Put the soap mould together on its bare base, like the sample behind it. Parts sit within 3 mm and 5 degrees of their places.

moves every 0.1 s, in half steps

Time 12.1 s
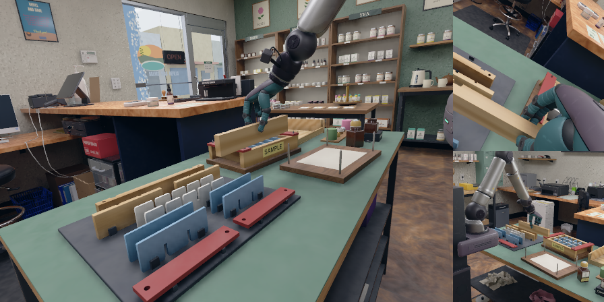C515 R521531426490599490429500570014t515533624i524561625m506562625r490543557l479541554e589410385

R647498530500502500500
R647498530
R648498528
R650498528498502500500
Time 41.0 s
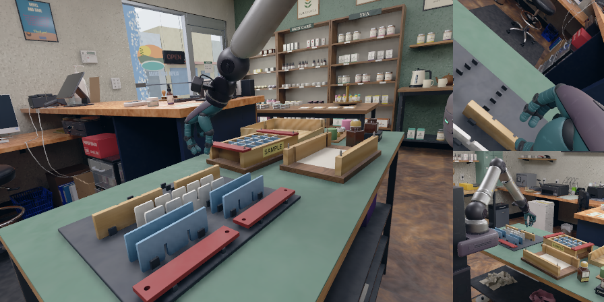C515 R477542413500600499420501561023t515528624i524566625m506566625r490540566l479539560e556427369

R473556482502526500500
R488550491502514500500
R497532497
hold
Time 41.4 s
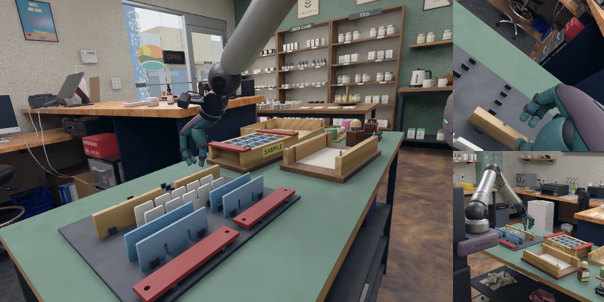C515 R474549412500600500426500567023t515528624i524566625m506566625r490540566l479539560e548435359

hold
R504500501
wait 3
R505498503
hold
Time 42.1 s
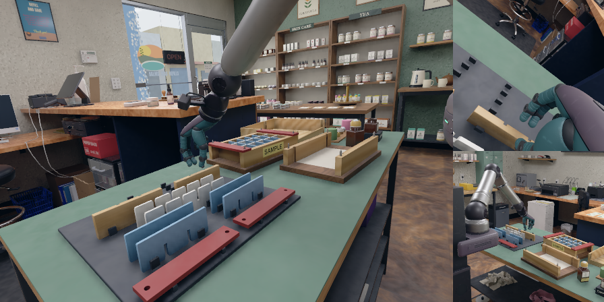C515 R474549412500600500426500567023t515528624i524566625m506566625r490540566l479539560e547435358

hold
hold
hold
R502522500
R502544502
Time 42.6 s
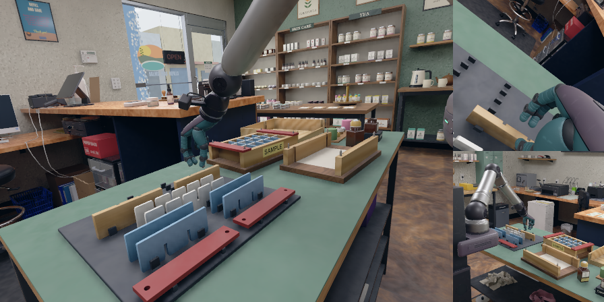C515 R474550412500600500426500567023t515528624i524566625m506566625r490540566l479539560e547435359

R502560502
R502556502
R502538500
R502520498
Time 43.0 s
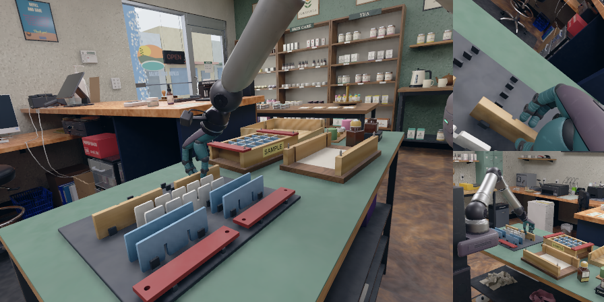C515 R474559413500600500426500567023t515528624i524566625m506566625r490540566l479539560e543441360

hold
hold
hold
hold
R504498501t500504500i500495500m500496500
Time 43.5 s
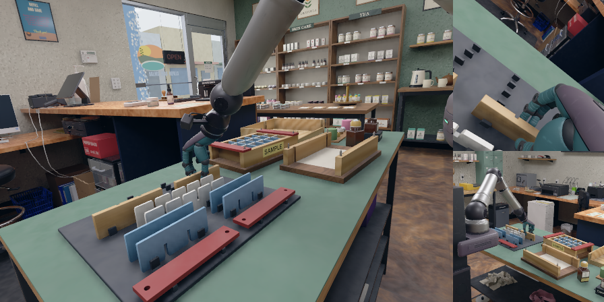C515 R474560412500600500426500567022t515528624i524566625m506566625r490540566l479539560e543442360

hold
Rt500504500i500495500m500496500
Rt500504500i500495500m500496500
Ri500495500m500496500
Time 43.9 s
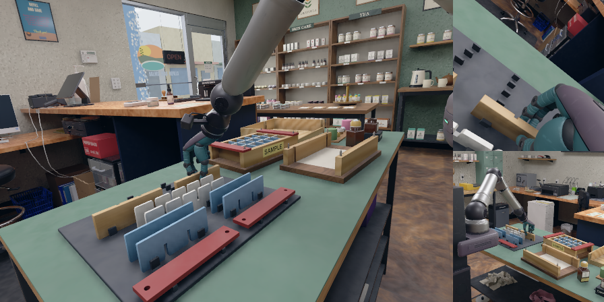C515 R474560412500600500426500567011t515533624i524559626m506560625r490540566l479539560e543442360

Rt500504500i500495500m500496500
Rt500499500i499500500m500496500
Rt500501500i499498499m501500500
Rt500506498i499496498m500499499r500500499l500500499
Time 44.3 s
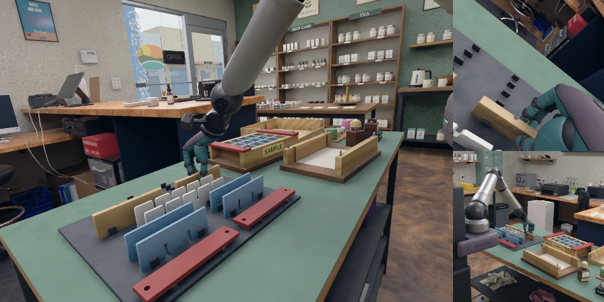C515 R474560412500600500426500567010t515533625i524558626m506558625r490540566l479539560e543442360

Rt501512496i499493498m500497498r500500497l501500497
Rt501514496i499493498m499495498
Rt501513496r500500497l501500497
Ri498492497r500500497l501500497
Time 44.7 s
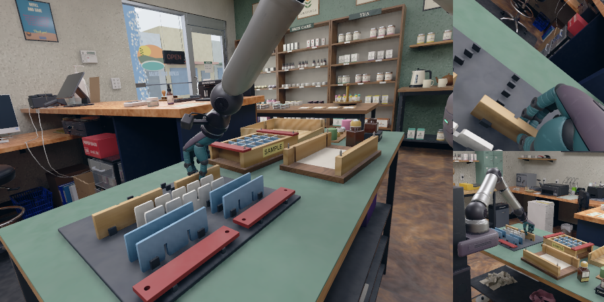C515 R474560412500600500426500567008t515535624i524558626m506558625r490540563l479539557e543442360

hold
Rr500500497l500500498
Rr500500497l500500498
hold
Rr500501498l500501498
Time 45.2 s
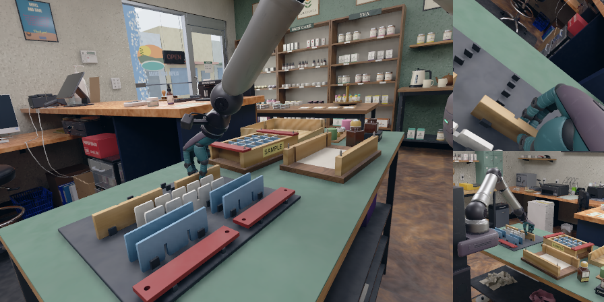C515 R474560412500600500426500567008t515535624i524557626m506558625r490540558l479540553e543442360

Rl501500502
Ri499494498
hold
Rl501499501
Rl501499501
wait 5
R502478500
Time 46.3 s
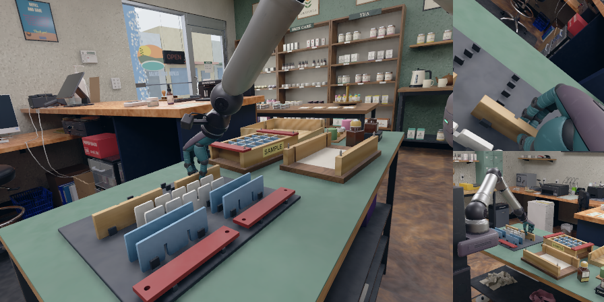C515 R474560412500600500426500567008t515535624i524558626m506558625r491541558l480538555e543442360

R502456500
R502420500
R504392501
R504370501
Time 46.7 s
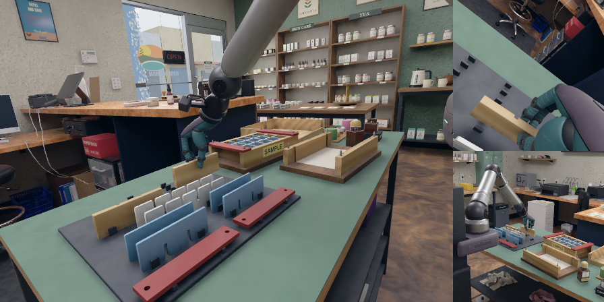C515 R474548412500600500426500567008t515535624i524558626m506558625r491541558l480538555e547436359

R511360505500498500500
R537372517500490500500
R568396534500480500500
R599434549498470500500
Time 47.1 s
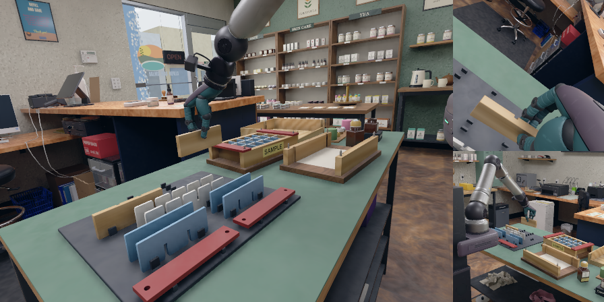C515 R480529415500600500422500563008t515535624i524558626m506558625r491541558l480538555e559422361

R616464557500462500500
R622484559500460500500e626456638
R622492557500458500500e632472633
R622494557500460500500e635486625
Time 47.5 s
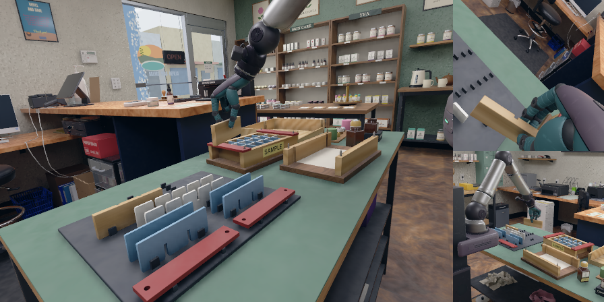C515 R499527424501600500410501545008t515535624i524558626m506558625r491541558l480538555e578414382

R624496559500460502500e640498616
R625496562500458502500e644508607
R629496564500456502500
R633496565500456502500
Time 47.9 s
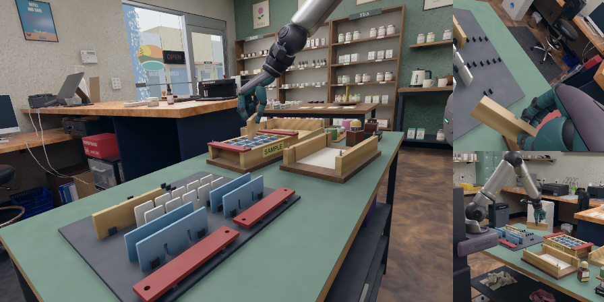C515 R519527434501600500403501523008t515535624i524558626m506558625r491541558l480538555e600414399

R636496568500456502500
R639496567500456502500
R639496567500454500500
R639498567500454500500
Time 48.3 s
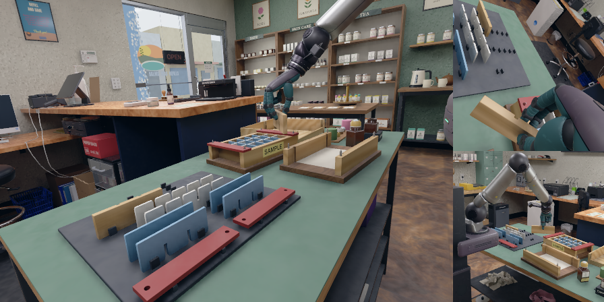C515 R540526444500600500400500499008t515535624i524558626m506558625r491541558l480538555e623419409

R639498567500454500500
R639500567500456500500
R639500565500456500500
R637500564500456500500
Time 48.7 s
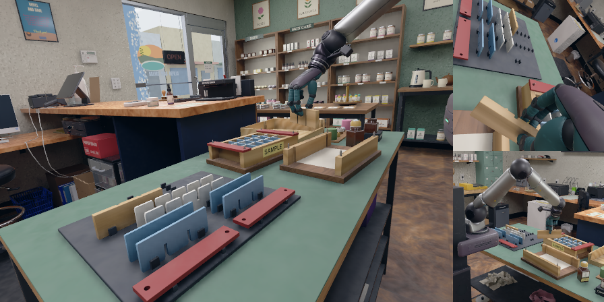C515 R562526455500600500403500474008t515535624i524558626m506558625r491541558l480538555e638425412

R637500564500456500500
R637500564500456500500
R637498564500456498500
R635500564500456498500
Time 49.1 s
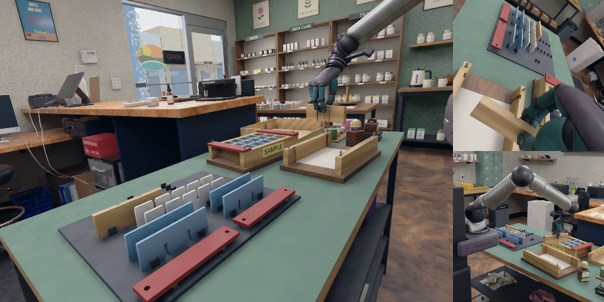C515 R583526465499600501412499452008t515535624i524558626m506558625r491541558l480538555e647433415

R635500564500456498500
R624514557498458498500
R606540549498464500500
R578564534498474500500
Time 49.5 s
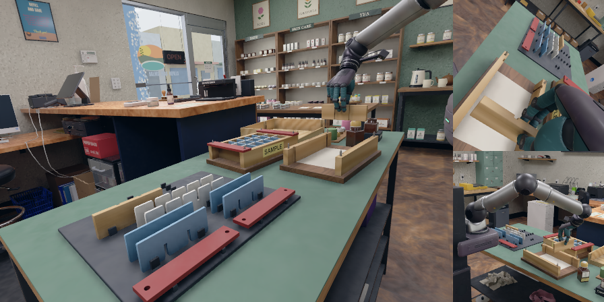C515 R603530474499600500425499434008t515535624i524558626m506558625r491541558l480538555e651442420

R545580519
R521572507500492498500
R506546499
R502522498
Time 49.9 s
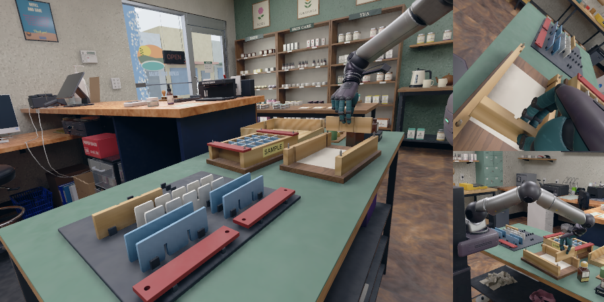C515 R607540476500600499429499430008t515535624i524558626m506558625r491541558l480538555e652450424

hold
hold
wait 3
R499496496
R497496493
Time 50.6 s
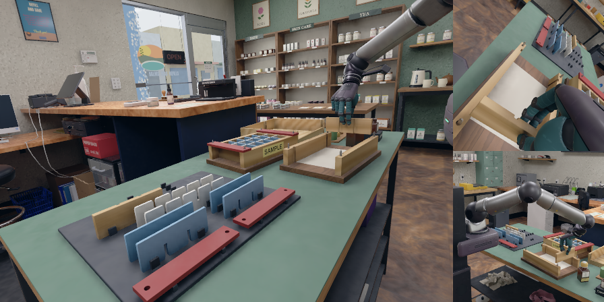C515 R607541476500600500429500430008t515535624i524558626m506558625r491541558l480538555e651450425

hold
R497498495
hold
hold
R501502496503502505500
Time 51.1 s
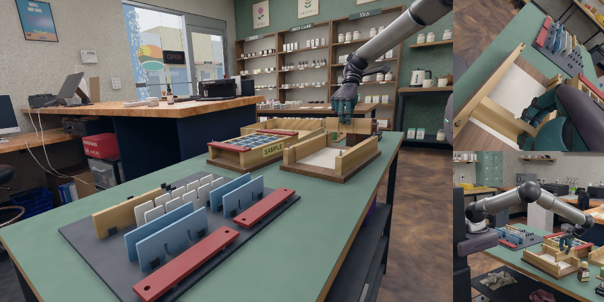C515 R606541476500600500429500430008t515535624i524558626m506558625r491541558l480538555e651450425

R501504496505502507500
R501508496
R499510496
R499512496
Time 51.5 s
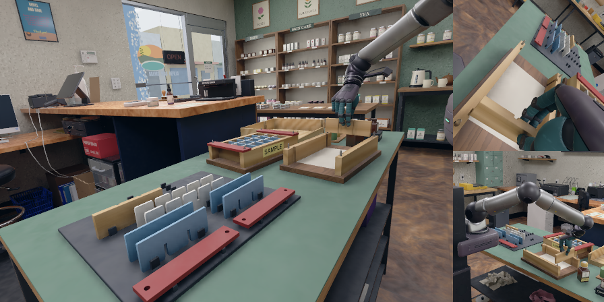C515 R606542476497600502428499431008t515535624i524558626m506558625r491541558l480538555e653451424

R501510494500500502500
R503508495
R503506495
R503506497500500500500
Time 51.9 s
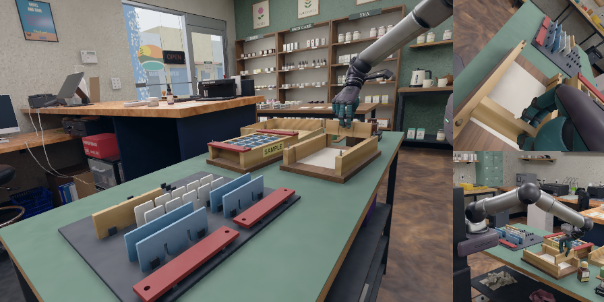C515 R606544475496600501428498431008t515535624i524558626m506558625r491541558l480538555e654452424

R501508496498500498500
R498510500495500495500
R496512501494500492500
R496510501494500492500
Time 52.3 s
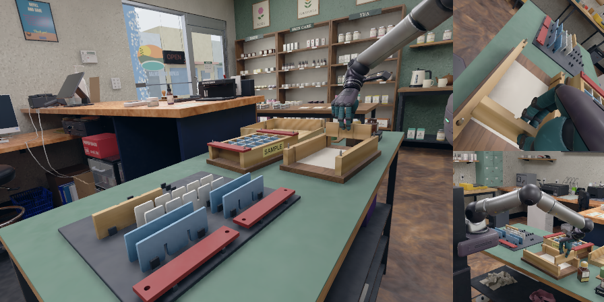C515 R606546476499600499428498431008t515535624i524558626m506558625r491541558l480538555e652453425

hold
hold
hold
hold
R500524500
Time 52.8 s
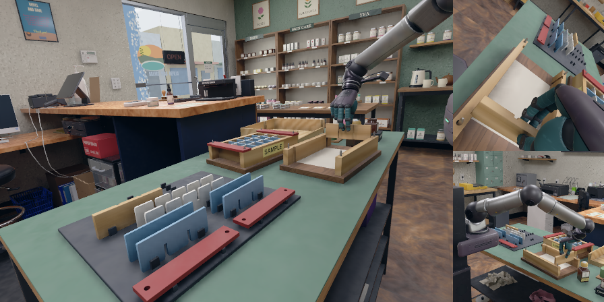C515 R606546476500600497428498431008t515535624i524558626m506558625r491541558l480538555e651454426

R500548500500502500500
R500562500
R500558500
R500540498
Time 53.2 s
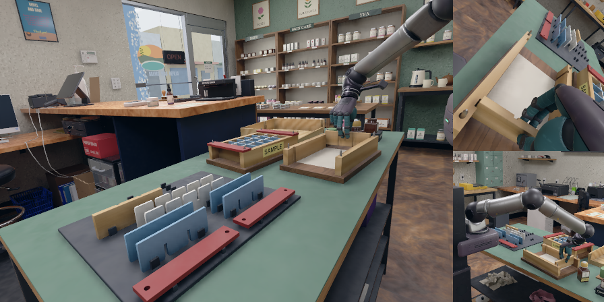C515 R606555476500600497427498431008t515535624i524558626m506558625r491541558l480538555e650459429

hold
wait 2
Rt501509497i499495498m500496498l500499501
Rt500503499i500498499m500499499l500500501
R499500496t500499500i500501500m500501500l500501500
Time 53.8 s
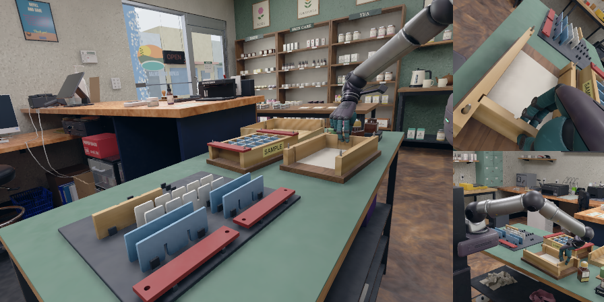C515 R606557476500600497427498431009t515535624i524558625m506559625r490541558l479538556e650461429

Rt500497500i500503500m500503500l500501500
Rt500495500i500505500m500505500
Rt500493500i500508500m500506500r500500503l500500502
Rt500496500i500505500r500500504
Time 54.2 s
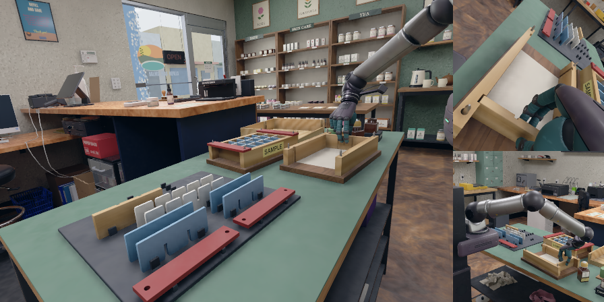C515 R606557476500600497427498431021t514529624i524565625m506564625r490541559l479539557e650461429

hold
Rl500500502
Rr500500502
hold
Rr500500502
Rr499500502
hold
Rr500500502
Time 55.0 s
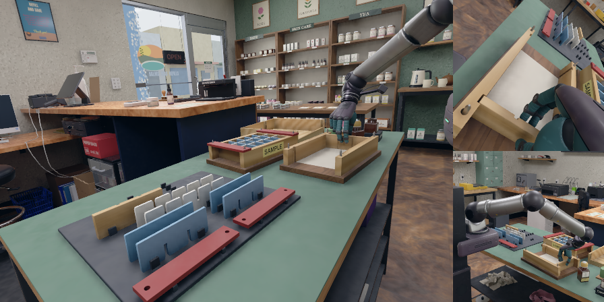C515 R606557476500600497427498431023t514528624i524566625m506566625r490541565l478539559e650461429

R500484498
R500458498
R492426492500502500500
R475402482500506500500
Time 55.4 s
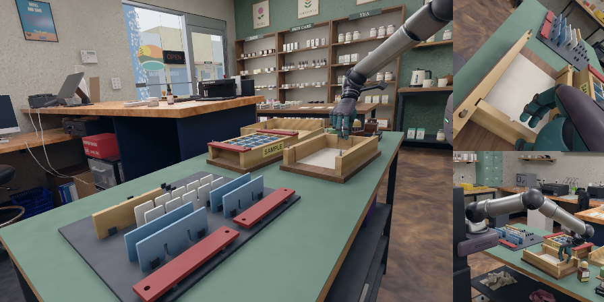C515 R606552476500600497427498432023t514528624i524566625m506566625r490541566l478539559e650457428

R449406464500514500500
R418430446500522500500
R395462431500528500500
R380484423500532500500
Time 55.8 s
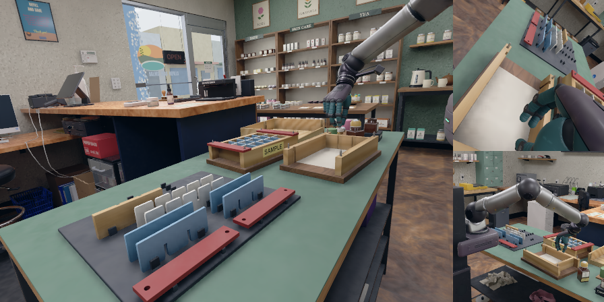C515 R595540470501600497421499439023t514528624i524566625m506566625r490541566l478539559e649445423

R375494420502532502500
R375496418502532502500
R375498418502532502500
R375498418500534500500
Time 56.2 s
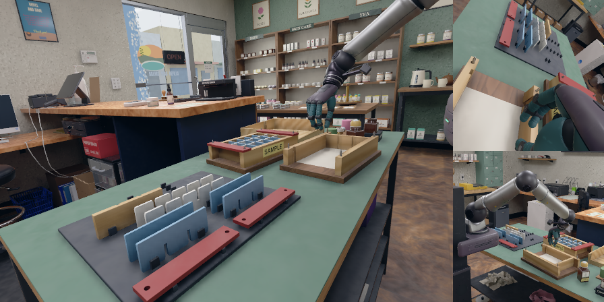C515 R575540457500600498411499454023t514528624i524566625m506566625r490541566l478539559e645438420

R375498418500534500500
R375498418500534500500
R375498418502532500500
R375498418502532502500
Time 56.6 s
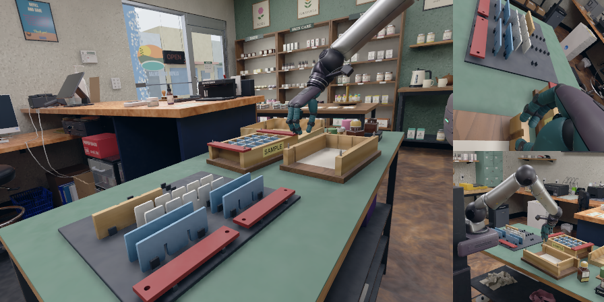C515 R555540445500600498404499471023t514528624i524566625m506566625r490541566l478539559e636432419

R375498418502534502500
R375496418502534502500
R375498418502534500500
R375496418502532500500
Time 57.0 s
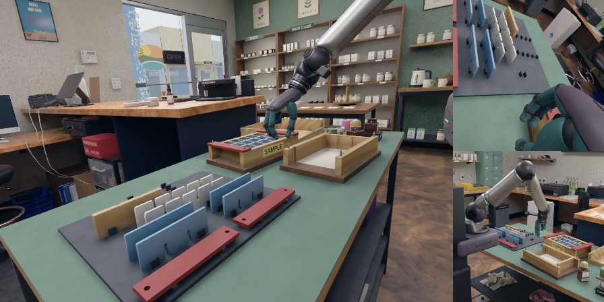C515 R535540433499600499401499489023t514528624i524566625m506566625r490541566l478539559e621427417

R375498420500532500500
R375498420500532500500
R375498420502534500500
R375498420502534500500
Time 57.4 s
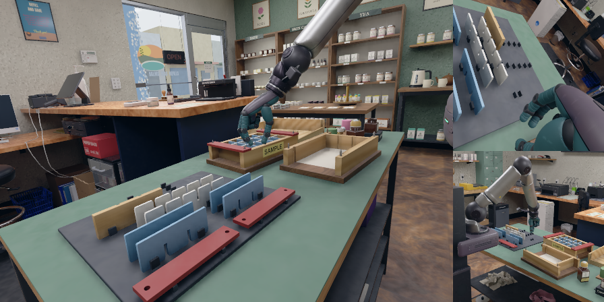C515 R515540421500600498400500507023t514528624i524566625m506566625r490541566l478539559e600423410

R377496420502532500500
R379496421502532500500
R381496421502532500500
R382496424502530500500
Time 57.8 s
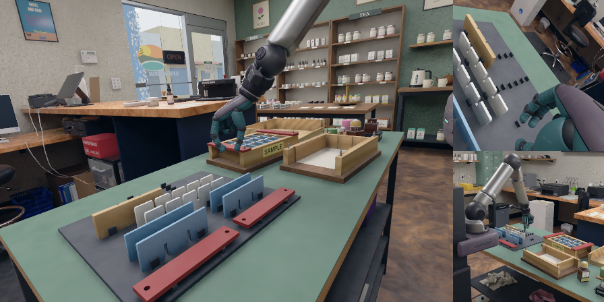C515 R495540409500600499403500525023t514528624i524566625m506566625r490541566l478539559e576420391

R382496424502530500500
R380496423502530500500
R379496421502532500500e395558295
R375494418504532501500e410580295
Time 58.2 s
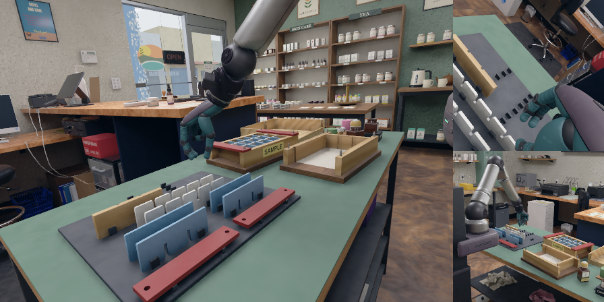C515 R476541397500600499409501541023t514528624i524566625m506566625r490541566l478539559e557424362

R375492418504532501500e422602304
R373492418504532501500e434622323
R375496420502532502500e444636352
R381508421502532502500
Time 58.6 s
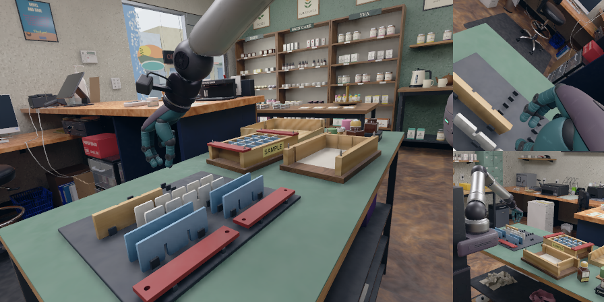C515 R456540385500600500418501557023t514528624i524566625m506566625r490541566l478539559e545441334

R397526431502528502500
R426548448502520500500
R456558467
R483546486500506500500
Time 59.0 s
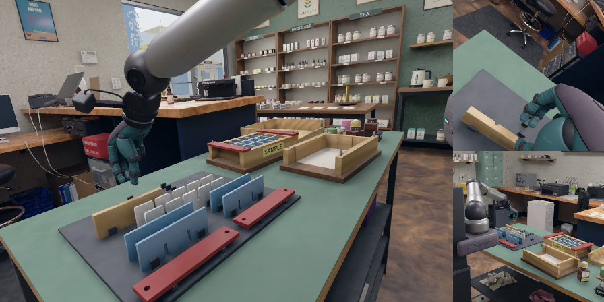C515 R441546376500600500425500567023t514528624i524566625m506566625r490541566l478539559e539461325

R495524495
hold
hold
hold
hold
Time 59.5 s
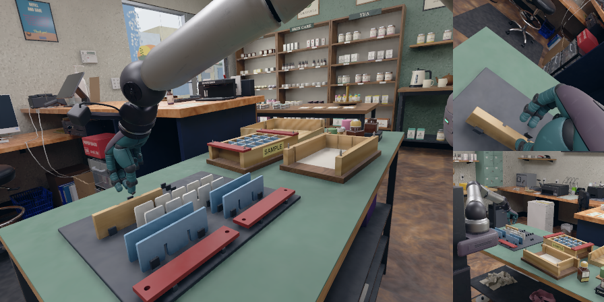C515 R440549375500600500426500567023t514528624i524566625m506566625r490541566l478539559e538464325

hold
R505498503
hold
R505498503
hold
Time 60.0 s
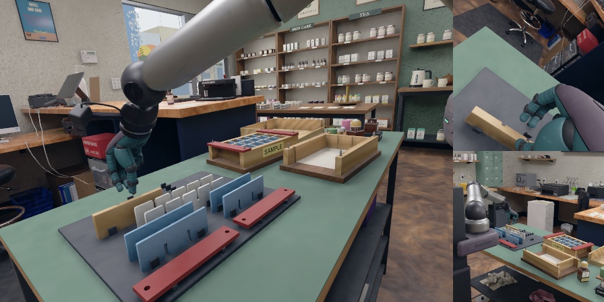C515 R441549376500600500426500567023t514528624i524566625m506566625r490541566l478539559e538464325

hold
R504502501
R504520499
R502544498
R502558498
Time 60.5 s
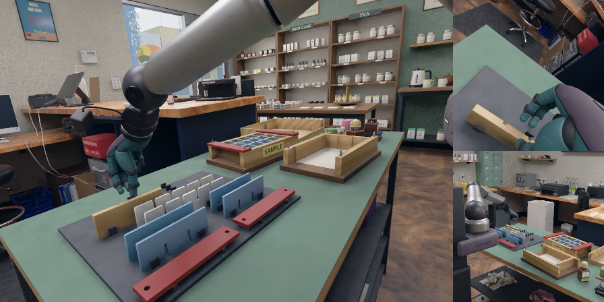C515 R441552376500600500426500567023t514528624i524566625m506566625r490541566l478539559e538465325

R502556500
R504538501
R504520501
hold
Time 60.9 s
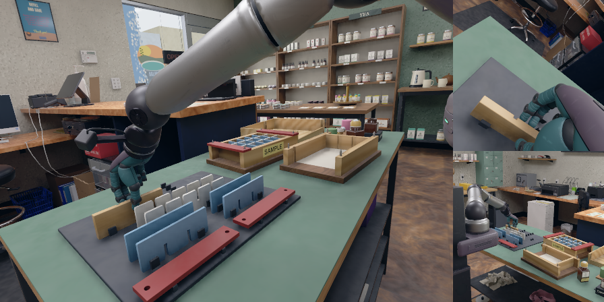C515 R441559375500600500426500567023t514528624i524566625m506566625r490541566l478539559e536470326

hold
hold
hold
Rt501504500i500495500m501496500
hold
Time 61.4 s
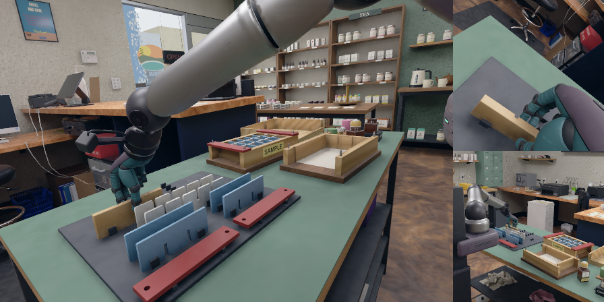C515 R441560375500600500426500567019t515530624i524563626m506564625r490541566l478539559e536470326

Rt500504500i500495500m500496500
Rt500503500i500494500m500496500
Rt500503500i500495500m500496500
Rt500503500i500494499m500496500
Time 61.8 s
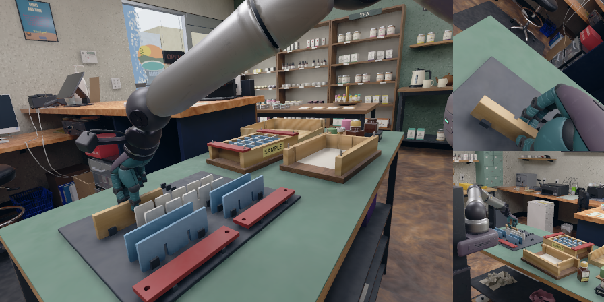C515 R441560375500600500426500567010t515533624i524558626m507559625r490541566l478539559e536470326

Rt500499500i500499499m500495500
Rm500495500
Rt500505499i499497499m500500499
Rt501511497i499495499m499499498r500500498l501501498
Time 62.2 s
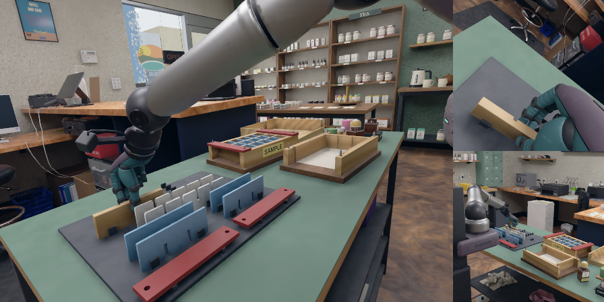C515 R441560375500600500426500567010t515532624i524557625m507557625r490541566l478539559e536470326

Rt501516495i498493498m499497497r500500497
Rt501513496m500495498l501501497
Ri498492497r500500497
Rr500500497l500500498
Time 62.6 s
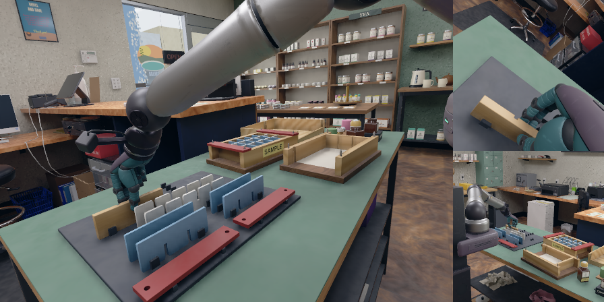C515 R441560375500600500426500567008t515534624i523557625m507557625r490541562l479540556e536470326

Rm499495498l500500498
Rr500500497l500500498
hold
Rr500501497l500501498
Rl501499501
Ri499493498l501500502
hold
